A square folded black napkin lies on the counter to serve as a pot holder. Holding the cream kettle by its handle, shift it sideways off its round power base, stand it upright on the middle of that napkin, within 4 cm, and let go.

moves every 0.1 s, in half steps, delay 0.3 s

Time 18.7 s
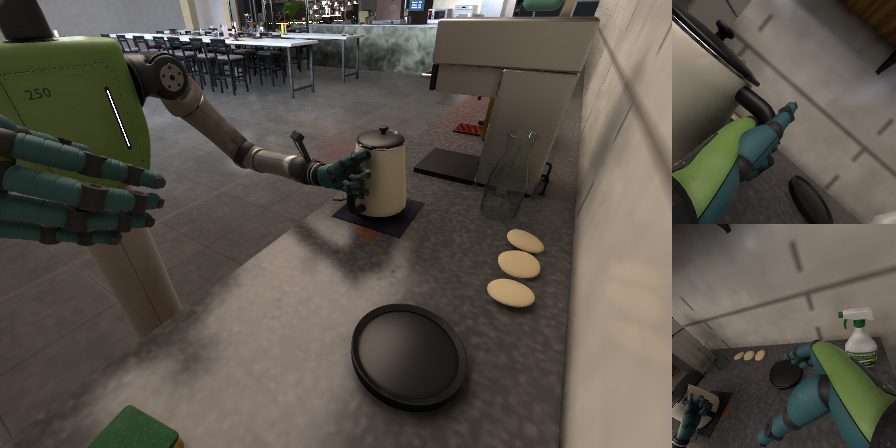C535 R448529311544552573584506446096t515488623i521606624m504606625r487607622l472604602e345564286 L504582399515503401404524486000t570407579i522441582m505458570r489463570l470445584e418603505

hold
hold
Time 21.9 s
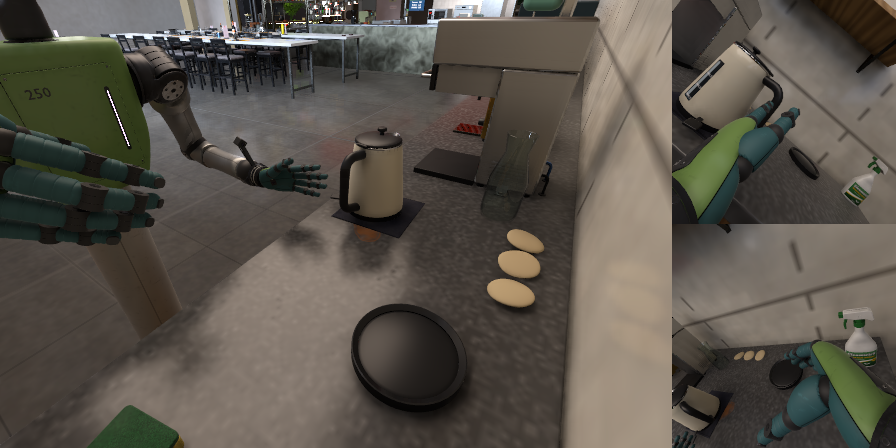C535 R448529311544552573584506446096t515488623i521606624m504606625r487607622l472604602e345564286 L463591416516503401404524486048t568412587i534354593m506343598r477352594l451376582e370600517

L503502501
hold
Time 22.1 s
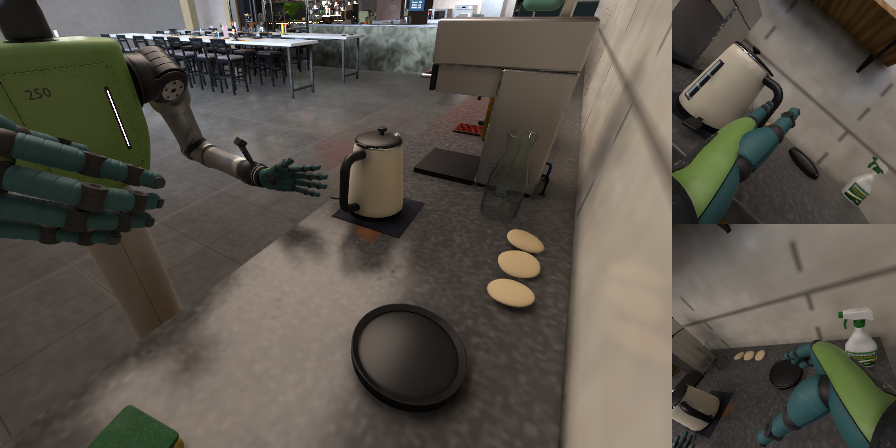C535 R448529311544552573584506446096t515488623i521606624m504606625r487607622l472604602e345564286 L463591416515503401404524486048t568412587i534354593m506343598r477352594l451376582e370600517

hold
hold
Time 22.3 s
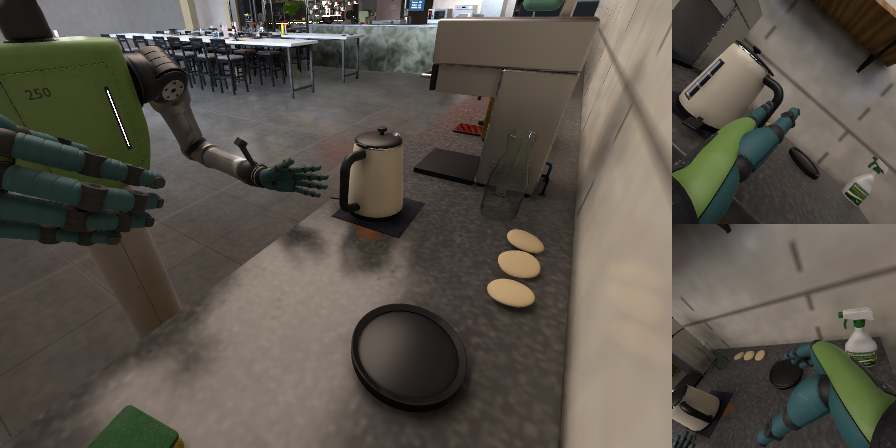C535 R448529311544552573584506446096t515488623i521606624m504606625r487607622l472604602e345564286 L464591417515503401404524486048t568412587i534354593m506343598r477352594l451376582e371600517

hold
hold
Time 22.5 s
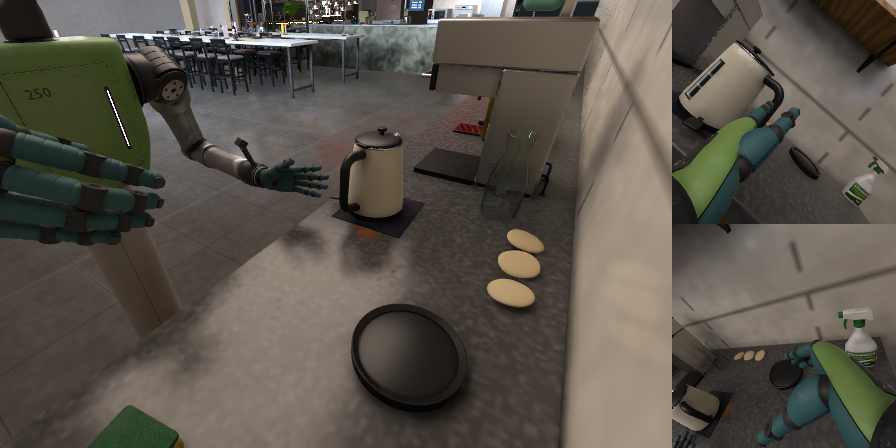C535 R448529311544552573584506446096t515488623i521606624m504606625r487607622l472604602e345564286 L464591417515503401404524486048t568412587i534354593m506343598r477352594l451376582e371600517

hold
hold
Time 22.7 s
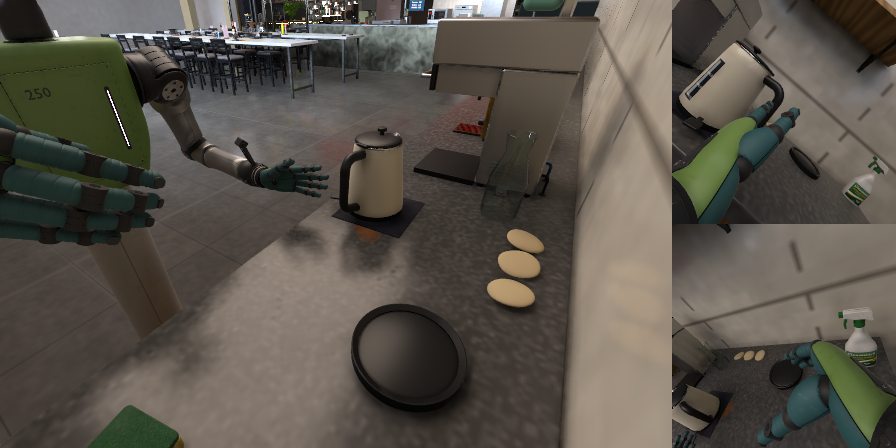C535 R448529311544552573584506446096t515488623i521606624m504606625r487607622l472604602e345564286 L464591417515503401404524486048t568412587i534354593m506343598r477352594l451376582e371600517

hold
hold
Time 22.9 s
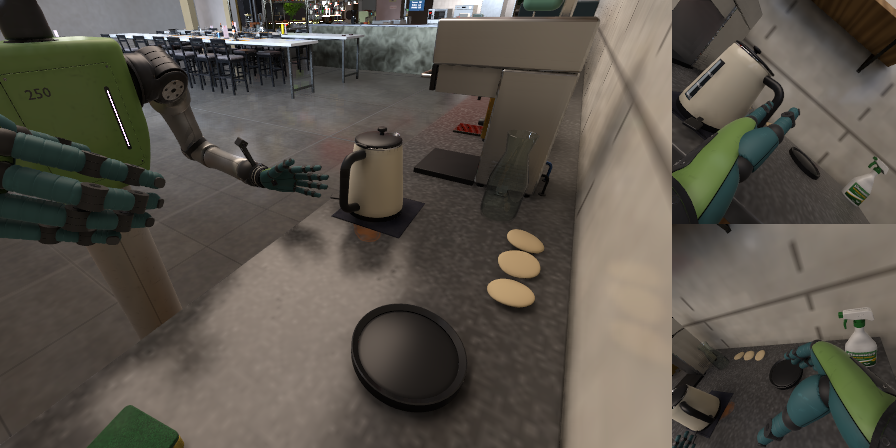C535 R448529311544552573584506446096t515488623i521606624m504606625r487607622l472604602e345564286 L464591417515503401404524486048t568412587i534354593m506343598r477352594l451376582e371600517

hold
hold
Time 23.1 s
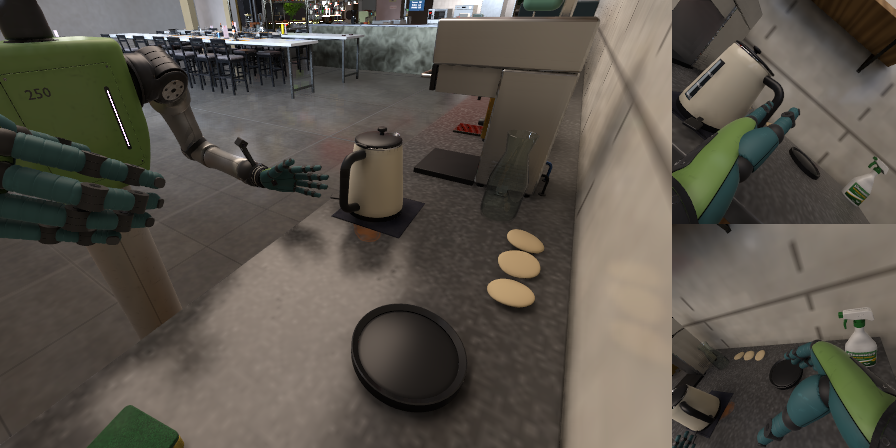C535 R448529311544552573584506446096t515488623i521606624m504606625r487607622l472604602e345564286 L464591417515503401404524486048t568412587i534354593m506343598r477352594l451376582e371600517

hold
hold
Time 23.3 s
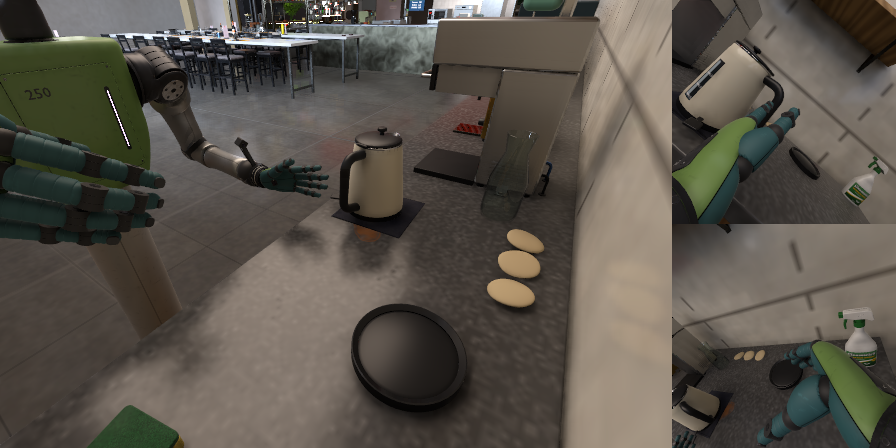C535 R448529311544552573584506446096t515488623i521606624m504606625r487607622l472604602e345564286 L464591417515503401404524486048t568412587i534354593m506343598r477352594l451376582e371600517

hold
hold
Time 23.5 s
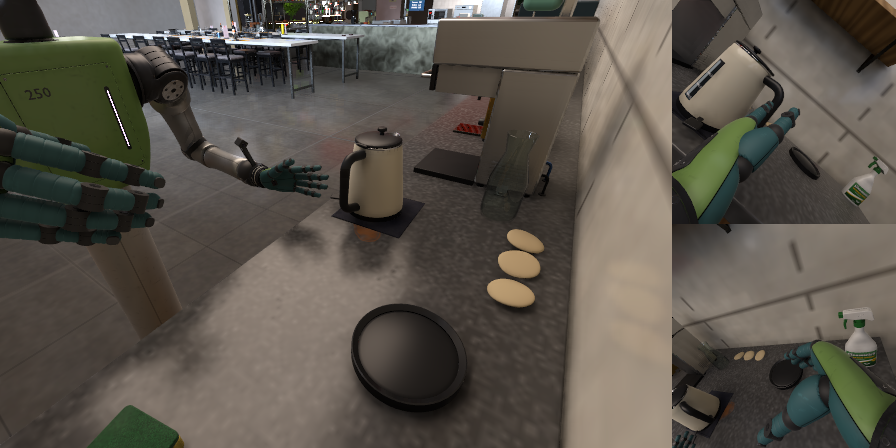C535 R448529311544552573584506446096t515488623i521606624m504606625r487607622l472604602e345564286 L464591417515503401404524486048t568412587i534354593m506343598r477352594l451376582e371600517

done
